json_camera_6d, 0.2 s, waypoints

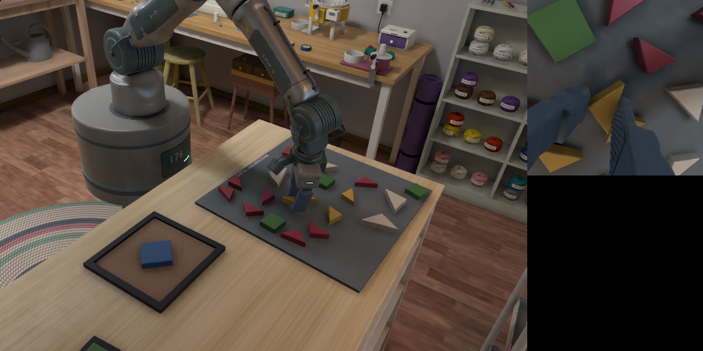R 75 45 1049, -10 62 78, -10 -79 61, 27. Base. Camera 676, 6 -82 -57
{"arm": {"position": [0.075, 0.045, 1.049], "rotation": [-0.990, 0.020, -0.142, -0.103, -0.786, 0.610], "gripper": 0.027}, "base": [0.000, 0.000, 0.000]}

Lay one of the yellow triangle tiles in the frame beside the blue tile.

{"arm": {"position": [0.053, 0.042, 1.026], "rotation": [-0.989, 0.023, -0.145, -0.107, -0.790, 0.604], "gripper": 0.023}, "base": [0.000, 0.000, 0.000]}
